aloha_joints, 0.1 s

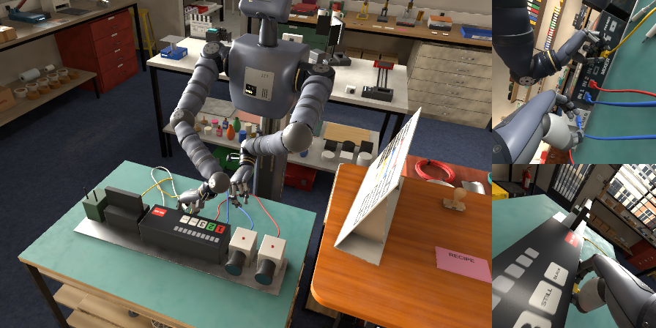R joints 63 -1 -90 57 41 -109 146, 558 -60 57, 7 -7 -100, 9 -99 7, 15, tips 11 32 123, 24 61 125, 6 62 125, -10 43 56, -22 42 51. L joints 82 9 -135 119 -162 108 -69, 434 100 100, 38 46 -80, -92 22 -32, 28, tips 15 -25 124, 24 -68 125, 6 -69 125, -10 -40 66, -21 -39 60. Torso joints 793. Base. Camera 1264 498 979, -72 -34 -60, -45 89 4
[1.431, 0.158, -2.362, 2.078, -2.829, 1.885, -1.204, 0.30, 0.015, -0.025, 0.124, 0.024, -0.068, 0.125, 0.006, -0.069, 0.125, -0.010, -0.040, 0.066, -0.021, -0.039, 0.060, 1.096, -0.025, -1.568, 0.996, 0.709, -1.905, 2.545, 0.15, 0.011, 0.032, 0.123, 0.024, 0.061, 0.125, 0.006, 0.062, 0.125, -0.010, 0.043, 0.056, -0.022, 0.042, 0.051, 0.793, 0.000, 0.000, 0.000]

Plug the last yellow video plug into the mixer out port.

[1.433, 0.162, -2.364, 2.072, -2.830, 1.874, -1.206, 0.30, 0.015, -0.024, 0.124, 0.024, -0.068, 0.125, 0.006, -0.069, 0.125, -0.010, -0.040, 0.066, -0.022, -0.039, 0.059, 1.102, -0.045, -1.568, 0.956, 0.701, -1.880, 2.529, 0.00, 0.019, 0.062, 0.110, 0.022, 0.047, 0.119, 0.005, 0.044, 0.117, -0.010, 0.042, 0.056, -0.021, 0.042, 0.051, 0.792, 0.000, 0.000, 0.001]
